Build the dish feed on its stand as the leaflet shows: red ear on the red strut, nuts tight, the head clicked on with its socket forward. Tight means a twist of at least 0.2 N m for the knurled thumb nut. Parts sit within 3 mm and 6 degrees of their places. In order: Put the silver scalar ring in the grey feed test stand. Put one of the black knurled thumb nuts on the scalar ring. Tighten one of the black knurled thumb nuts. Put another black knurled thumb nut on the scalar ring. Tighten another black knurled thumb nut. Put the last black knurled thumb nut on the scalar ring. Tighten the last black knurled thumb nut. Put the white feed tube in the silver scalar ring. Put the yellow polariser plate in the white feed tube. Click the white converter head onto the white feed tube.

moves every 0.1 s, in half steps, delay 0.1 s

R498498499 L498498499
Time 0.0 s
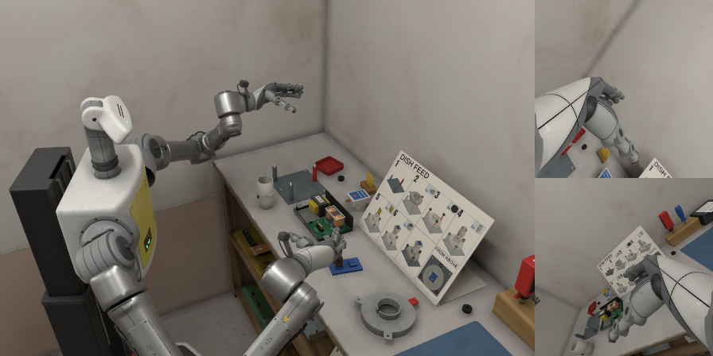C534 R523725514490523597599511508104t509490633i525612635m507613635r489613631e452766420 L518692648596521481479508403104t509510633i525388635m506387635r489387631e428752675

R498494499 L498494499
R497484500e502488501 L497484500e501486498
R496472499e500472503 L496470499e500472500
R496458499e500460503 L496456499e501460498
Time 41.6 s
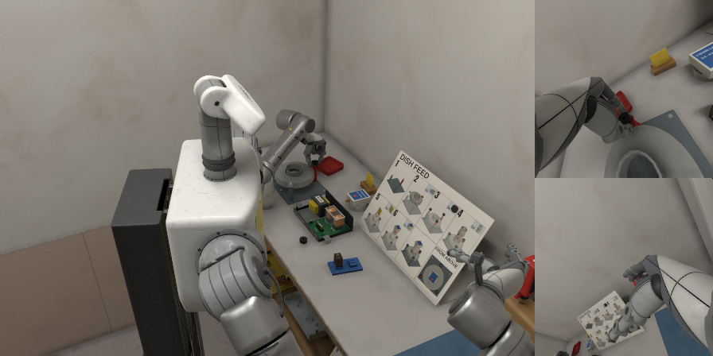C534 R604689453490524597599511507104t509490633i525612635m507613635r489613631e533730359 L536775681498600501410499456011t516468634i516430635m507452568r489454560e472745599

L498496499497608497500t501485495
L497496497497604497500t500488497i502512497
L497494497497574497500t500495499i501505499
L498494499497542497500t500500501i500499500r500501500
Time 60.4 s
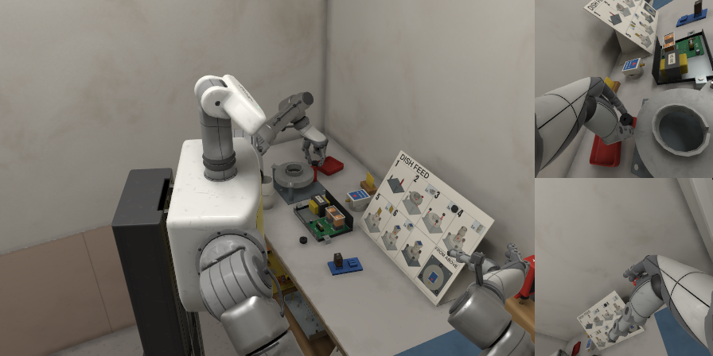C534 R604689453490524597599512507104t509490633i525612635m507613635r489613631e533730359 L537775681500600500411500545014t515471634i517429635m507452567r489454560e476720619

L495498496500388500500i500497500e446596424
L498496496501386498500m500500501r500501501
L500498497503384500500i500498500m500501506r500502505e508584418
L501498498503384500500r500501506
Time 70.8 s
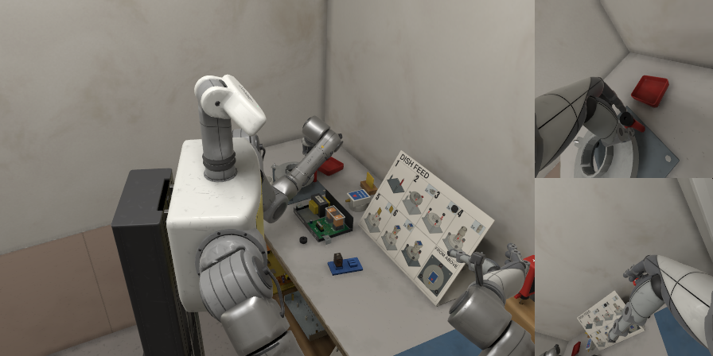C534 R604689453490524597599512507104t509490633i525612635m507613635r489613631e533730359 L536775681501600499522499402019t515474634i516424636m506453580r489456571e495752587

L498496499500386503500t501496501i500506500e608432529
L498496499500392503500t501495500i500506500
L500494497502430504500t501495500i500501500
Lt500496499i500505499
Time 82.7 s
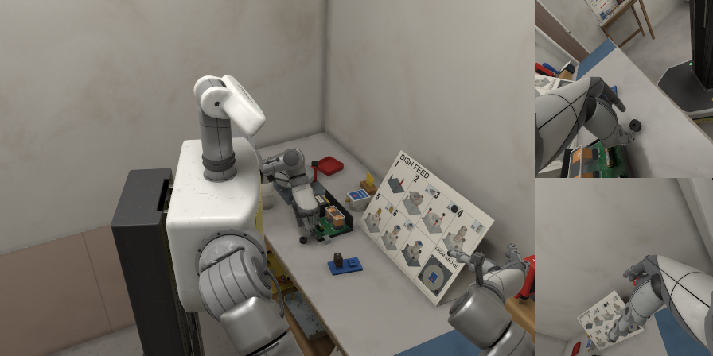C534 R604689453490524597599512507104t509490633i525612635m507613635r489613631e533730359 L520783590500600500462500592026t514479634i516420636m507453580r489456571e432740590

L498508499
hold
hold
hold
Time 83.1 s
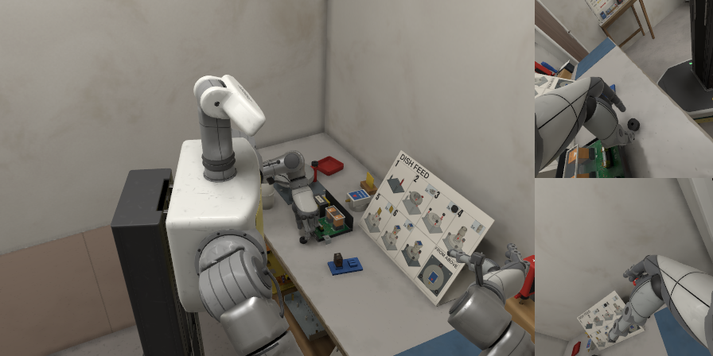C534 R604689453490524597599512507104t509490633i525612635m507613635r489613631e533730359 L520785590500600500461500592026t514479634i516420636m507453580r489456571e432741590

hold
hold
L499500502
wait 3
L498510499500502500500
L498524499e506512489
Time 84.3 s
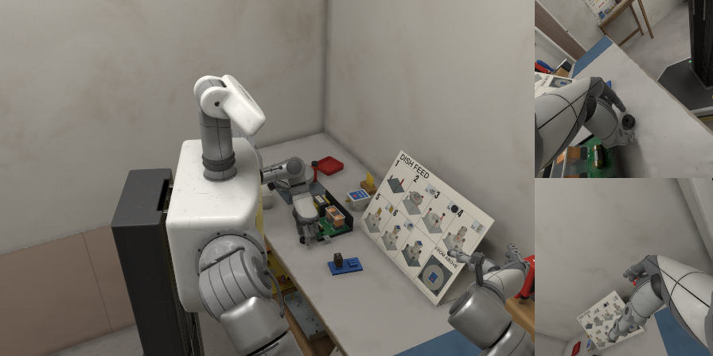C534 R604689453490524597599512507104t509490633i525612635m507613635r489613631e533730359 L520791590500600500462500593026t514479634i516420636m507453580r489456571e433743588

Lt500499500i500502500m499500500r500501500
Li500498500r500500501
L498498499m500500501
Lt500497500i499503500
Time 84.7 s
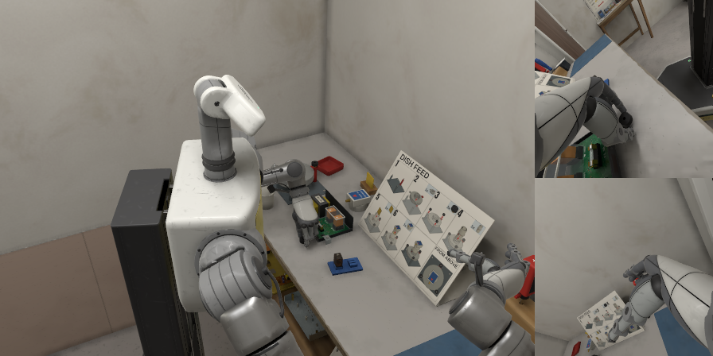C534 R604689453490524597599512507104t509490633i525612635m507613635r489613631e533730359 L520794591500600500462500593021t514475634i517424635m506453580r489457571e433743587

hold
Lt501495500
Lt500496500i500505500
Lt500497500i500505500
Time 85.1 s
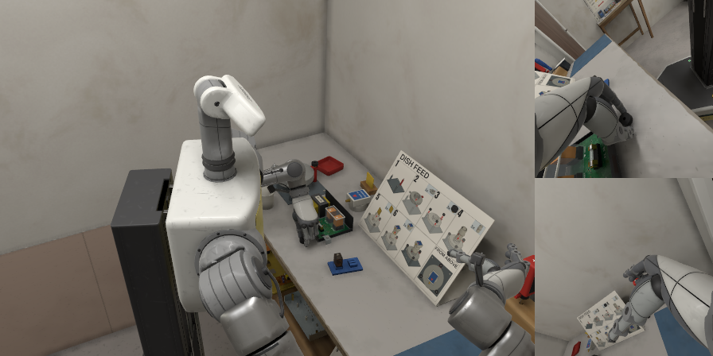C534 R604689453490524597599512507104t509490633i525612635m507613635r489613631e533730359 L520794590500600500462500593015t515471634i516427635m507453580r489456572e433743587

Lt501497500i501506500
Lt500497500i500504500
Lt500497499i501505498r500500499
Lt501490498i502511497m500500497r500500497
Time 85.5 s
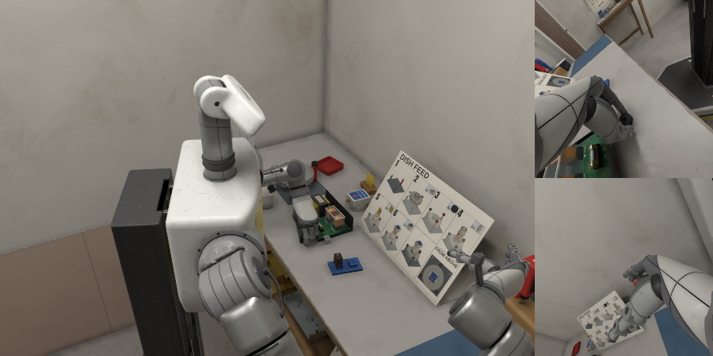C534 R604689453490523597599512507104t509490633i525612635m507613635r489613631e533730359 L520794590500600500462500593012t515470634i516430636m507453580r489456572e433743587

Lt501484495i502516494
Lt501483495i502516495m500500496r500500497
Lt501483495i502516495m500500497r500500497
Lt502483495m500500497r500500497
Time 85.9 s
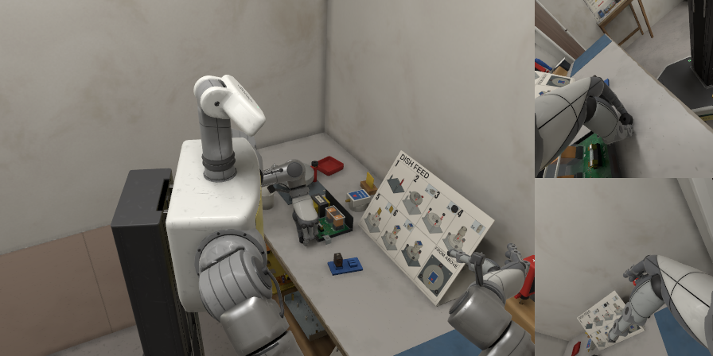C534 R604689453490524597599512507104t509490633i525612635m507613635r489613631e533730359 L520794590500600500462500593010t515469634i516432635m507453576r489456568e433743587

Lt502483495m500500497r500500497
Lt502483495m500500497r500499497
L498488499t502484495m500500497r500499497
L498468499t502484495m500500497r500499497
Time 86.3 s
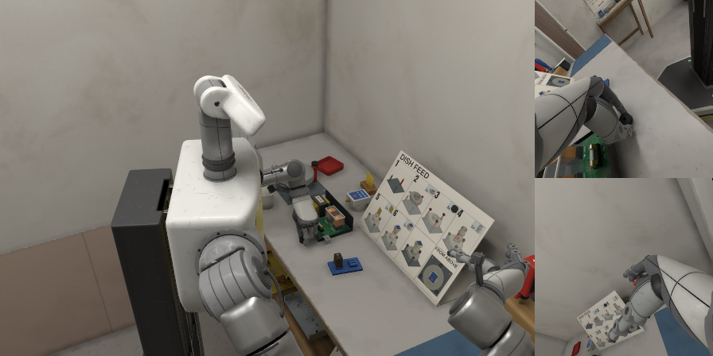C534 R604689453490524597599512507104t509490633i525612635m507613635r489613631e533730359 L520794590500600500462500593010t515468634i516432635m507452573r489456564e433743587

L497442500t502484496m500500497r500499497
L497420500t501484496i503517495m500500497e498482522
L498402506500498500500t501484496m500499498r500499498
L499388517500494500500t502484495m500499498r500499499
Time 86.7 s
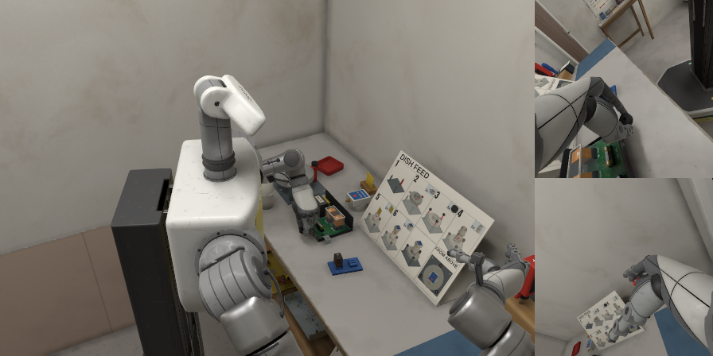C534 R604689453490523597599512507104t509490633i525612635m507613635r489613631e533730359 L520781591500600500462500593010t515468634i517432635m507452569r489454561e432740590

L499404548498484499500t501483495
L498442591497470500500t501483495e501476527
L496478624497458500500t501484495e504486517
L496492634500454500500t501484495e509490515
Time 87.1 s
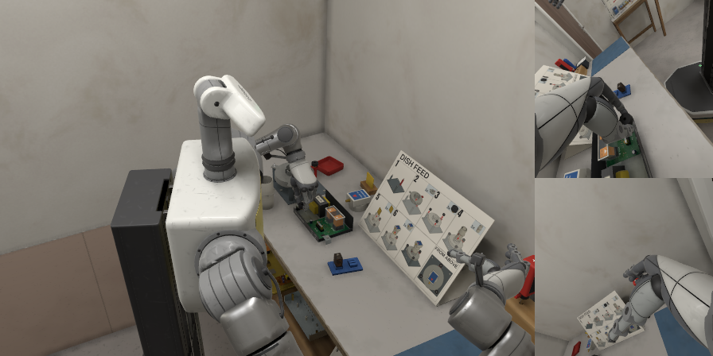C534 R604689453490523597599512507104t509490633i525612635m507613635r489613631e533730359 L520765604500600500449500586011t515468634i517432635m507451568r489453560e431734597

L496496637502454501500t501484495e512490517
L495496636502454501500t502484495
L493496637501452498500t502484495
L491496637503448500500t502484495
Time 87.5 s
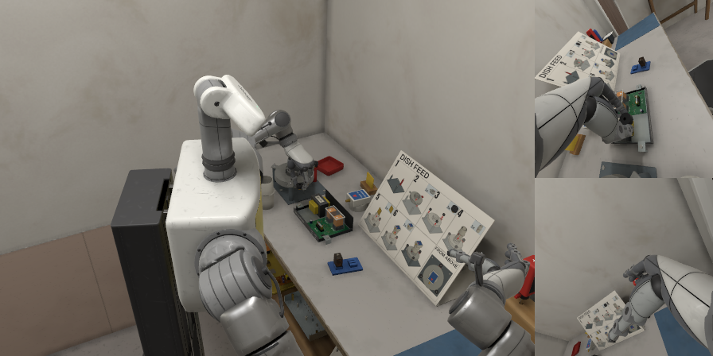C534 R604689453490524597599512507104t509490633i525612635m507613635r489613631e533730359 L519764631500600499424501565011t515468634i517432635m507451567r489453560e434732601

L484498632503446500500t502484495
L479496623503444500500t502484495
L474494611503442500500t502484495
L468494595504440501500
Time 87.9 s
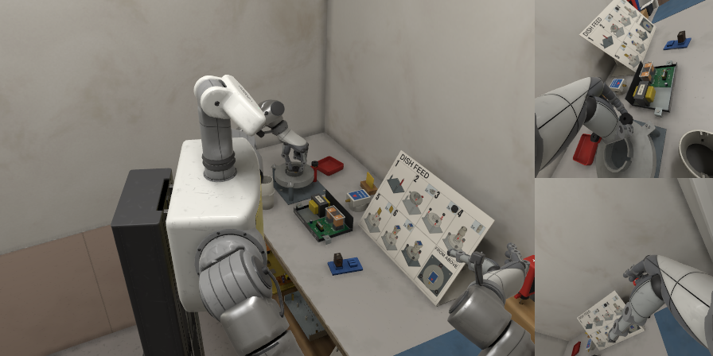C534 R604689454490524597599512507104t509490633i525612635m507613635r489613631e533730359 L517764658501600498405501532011t516468634i517432635m507451567r489453560e438729605

L461496579504440501500e498510490
L455496564504440501500
L453496554503442500500
L452496546503442500500
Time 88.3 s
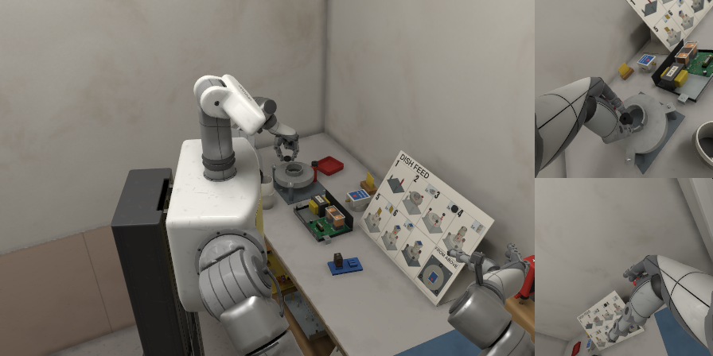C534 R604689453490524597599512507104t509490633i525612635m507613635r489613631e533730359 L509763674500600499400500490011t516468634i517432635m507451567r489453560e437730604

L454496537502446501500
L459498531502452501500
L466506526502462501500
L475524518502472501500
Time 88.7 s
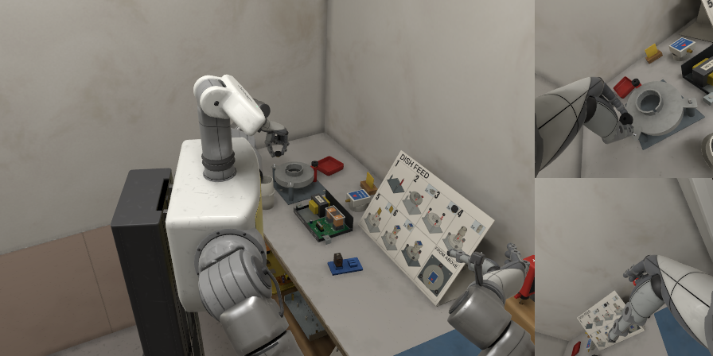C534 R604689453490524597599512507104t509490633i525612635m507613635r489613631e533730359 L501763681501600499409500459011t516468634i517432635m507451567r489453560e434732600

L484532510503482500500
L492530504
L497520500
L497512497
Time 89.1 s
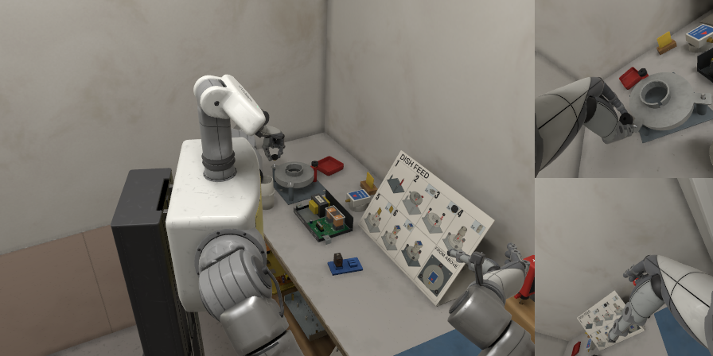C534 R604689453490524597599512507104t509490633i525612635m507613635r489613631e533730359 L498769684501600500415501447011t516468634i517432635m507451567r489453560e435735597

L497506497
hold
L498498499
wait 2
L498498499
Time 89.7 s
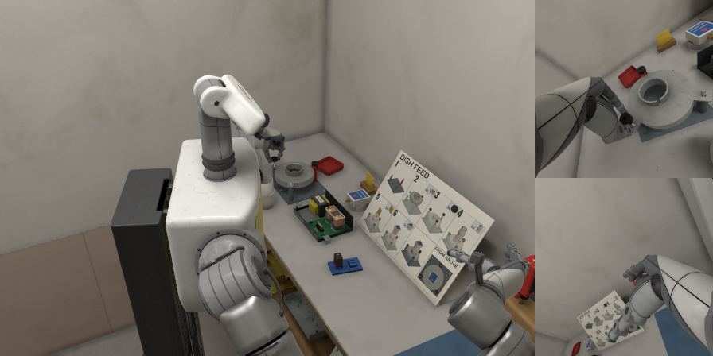C534 R604689453490524597599512507104t509490633i525612635m507613635r489613631e533730359 L498770684501600500415500447011t516468634i517432635m507451567r489453560e435736597

L498502499
L496504499502500501500
L497506497
L497504497
L498506499
